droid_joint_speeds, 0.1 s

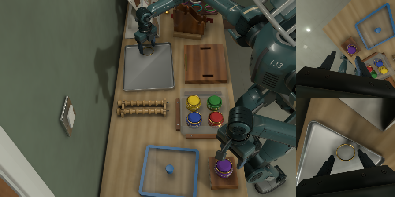R joints 116 77 -123 84 -83 82 -104, 432 -518 32, 0 0 -100, -94 -34 0, 72. L joints 133 52 -112 90 -65 103 -130, 450 309 247, -1 0 -100, 25 -97 0, 60. Torso joints 254. Base. Camera 816 716 1209, -17 -60 -78, -92 37 -8

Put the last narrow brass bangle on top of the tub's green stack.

[-0.11, -0.02, -0.02, -0.01, 0.00, -0.13, 0.00, 0.35, 0.00, 0.00, 0.00, 0.00, 0.00, 0.00, 0.00, 0.45, 0.000, 0.000, 0.000, 0.00]
